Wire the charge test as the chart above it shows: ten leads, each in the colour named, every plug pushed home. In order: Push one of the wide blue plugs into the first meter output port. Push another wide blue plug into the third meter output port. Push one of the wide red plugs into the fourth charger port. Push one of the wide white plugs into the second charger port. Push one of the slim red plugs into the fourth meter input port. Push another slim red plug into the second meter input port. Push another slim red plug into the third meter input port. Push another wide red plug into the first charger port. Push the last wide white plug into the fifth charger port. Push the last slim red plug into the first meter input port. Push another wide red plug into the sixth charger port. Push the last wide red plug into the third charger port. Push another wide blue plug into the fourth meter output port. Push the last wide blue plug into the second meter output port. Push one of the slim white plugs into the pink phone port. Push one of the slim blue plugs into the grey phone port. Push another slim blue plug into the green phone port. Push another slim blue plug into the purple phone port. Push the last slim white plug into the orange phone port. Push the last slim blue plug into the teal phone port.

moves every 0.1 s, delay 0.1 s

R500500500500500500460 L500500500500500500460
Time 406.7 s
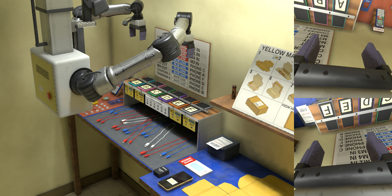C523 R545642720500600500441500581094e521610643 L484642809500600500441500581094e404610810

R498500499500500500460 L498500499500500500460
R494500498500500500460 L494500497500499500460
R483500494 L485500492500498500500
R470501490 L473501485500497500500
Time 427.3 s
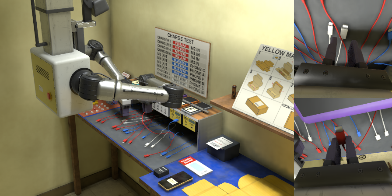C523 R499727732500600500559500420015e529672657 L465747764500600500464500593027e416662816

hold
hold
R503501503 L493502497
R507503505501500500500 L484505494
R509504507 L473511491500501500500
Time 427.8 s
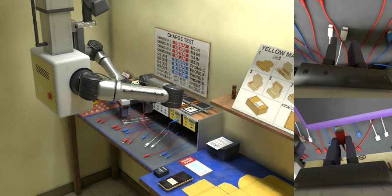C523 R500728733500600500559500420015e529672657 L463747763500600500463500593027e415663817

R511503508 L469517489
R510502507 L478520492
R509501506 L491519496
R508501505 L499513499
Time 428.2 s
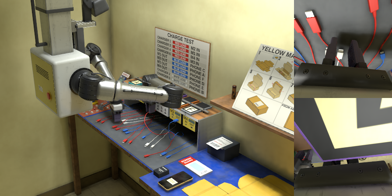C523 R504729736500600500559500420015e529673658 L453755759500600500464500593027e412668818

R506500504 L500507500
R505500504 L502502502e503499498
R505500504 L505500502e504495499
R508499506 L510499504
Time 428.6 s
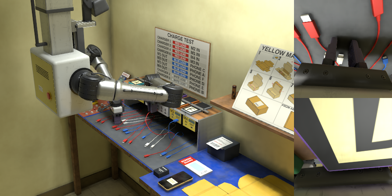C523 R506729737500600500559500419015e528673659 L453758759500600500464500593027e413670817

R511498508 L514499506
R512498509 L516499507
R510498507 L517499507
L515500506
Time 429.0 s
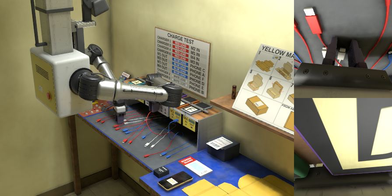C523 R508729739499600499560500420015e528672661 L458758761500600500464500593027e415669816

R506499504 L515499507
R504499502 L517498507
R502500501 L516499507
R501500500 L512500505
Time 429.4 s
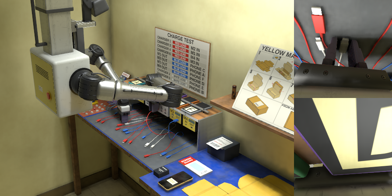C523 R508729739499600500560500420015e528673661 L464757763500600500464500593027e417669815

L507500503
L503501502
L502502501
hold
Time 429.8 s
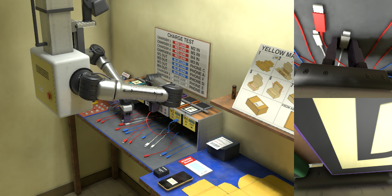C523 R508729739500600500560500420015e528673660 L467758765500600500464500593027e418669814

hold
hold
R501500500500500499510 L500500500500500500473
R501500500500500499508
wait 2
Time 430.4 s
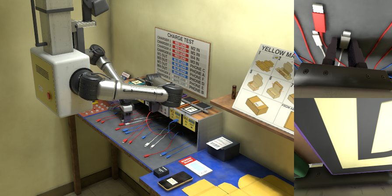C523 R508729739500600500560500420015e528673660 L467758765500600500464500593027e418669814

hold
hold
R499497500
R500491500
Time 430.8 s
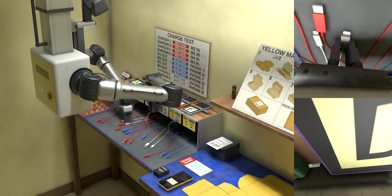C523 R508729739501600500560500420023e528673660 L467758765500600500464500593015e418669814

R499483499
R496475497500499500500
R489477489500493500500 L498498499
R481487477500482500500 L495495496
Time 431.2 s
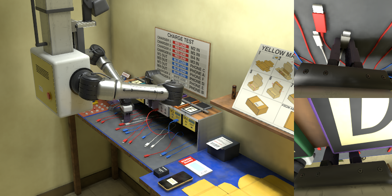C523 R507722738501600501560500420023e529669660 L467758765500600500464500593015e418669814

R478496463500469501500 L489486491500498500500
R478500451499456501500e505493462 L482474485500494500500
R481500444499448500500e503491457 L482465482500483500500
R483500441500445500500e501492449 L489459482500467500500
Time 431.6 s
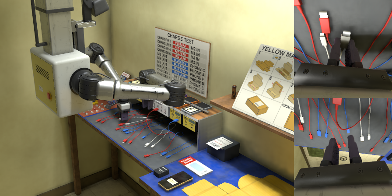C523 R498718720500600501593500463023e531665643 L461749760500600500457500590015e416664816

R485501438500444500500 L497457483500455501500
R485501437499444500500 L505457483499448501500e506486497
R491502443499445501500 L510462484499446500500e509488495
R504505454499447501500 L511471485500447500500e511492494
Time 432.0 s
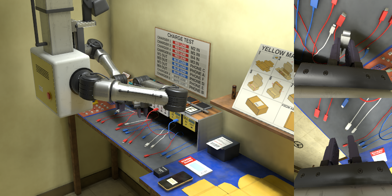C523 R492718697501600501594499535023e530663625 L460733753500600500414500551015e416660816

R512512461499448500500 L511482485500448500500e513498492
R513523462499448500500 L511491485500447500500e514504490
R511533462500447500500 L512497486500446500500e514506490
R510539465500445500500 L516500488500445500500
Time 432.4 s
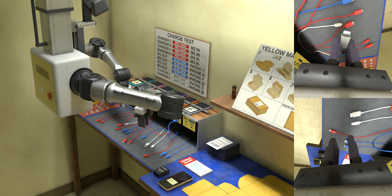C523 R496726676500600500531500595023e521662598 L466724746500600500407500464015e423659812

R508541472500446500500 L520501490500445500500
R506537483500450500500 L525500495500444500500
R505530491500457499500e499506501 L529500499500444500500
R503518497500472499500e502502504 L531501502500444499500e511506490
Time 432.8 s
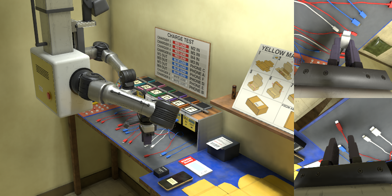C523 R499743665499600500455500589023e518666592 L475724742500600500465500406015e429663807

R501508499500486500500 L529504504500445499500e509507491
R500503500500494500500 L523506506500449499500e506509493
L516508507500457500500e503508496
L509506505500472500500
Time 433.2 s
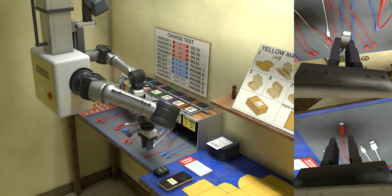C523 R500746665500600500438500578023e518666593 L486726744500600500535500406015e432666804

L504504502500486500500
hold
L500500500500499500500
hold
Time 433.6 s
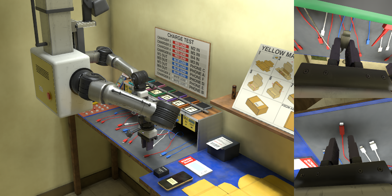C523 R500746665500600500438500578023e518666593 L489728745500600500559500419015e432668803

hold
R501502500500503500500 L503501503
R502505501500506500500 L507502506
R504512501500509500500 L510503508
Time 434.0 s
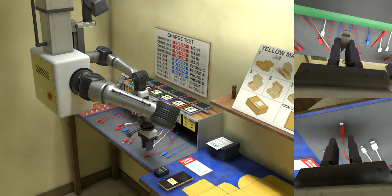C523 R500747665500600500440500580023e518666593 L489728746500600500559500420015e432668803

R506518502500510500500 L512503509
R504521501500507500500 L511502508500500499500
R501520500500503500500 L510501507
R500514500 L508501505
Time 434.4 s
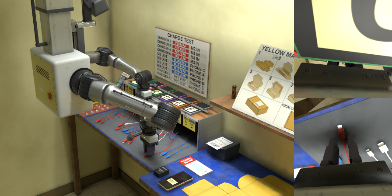C523 R502755666500600500450500586023e519669595 L494729750500600500559500420015e433668803

R501507500 L506500504
L505500503
L505500503
L507499505
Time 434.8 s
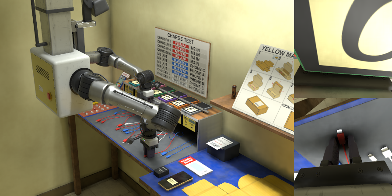C523 R502758666500600500450500587023e519671597 L497729752500600500559500420015e434668802

L509498507
L509497507
L509497506
hold
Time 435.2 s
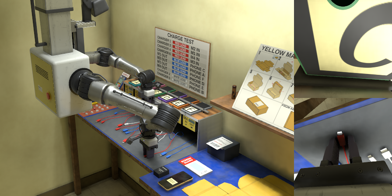C523 R501758665500600500450500587023e519671597 L498729753499600499559500419015e434668801

L505498504
L502498501
L500499500
L499499499
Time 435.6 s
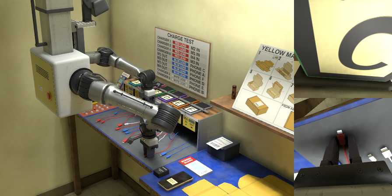C523 R502758666500600500450500587023e519671597 L498729753500600500560500420015e434668801

hold
hold
L500500500
hold
hold
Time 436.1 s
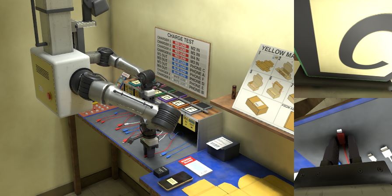C523 R502758666500600500450500587023e519671597 L498729753501600500559500420015e434669802

hold
R500500500500500500477 L500500500500500500510
L500500500500500500508
hold
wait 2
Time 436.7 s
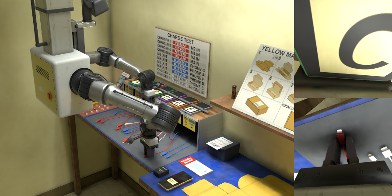C523 R502758666500600500450500587011e519671597 L498729753501600500560500420023e434669802

hold
R500499500 L499498500
R500495500 L499492499
R500486500500502500500 L499484499
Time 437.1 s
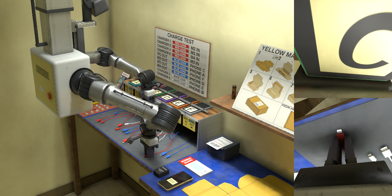C523 R502758666500600500450500587011e519671597 L498729753501600500559500420023e434668802

R500473500500506500500 L496476497
R501461499500515500500 L490475493500505501500
R501453499500530500500 L479484486500516501500
R501452498500543501500 L469495481500529500500
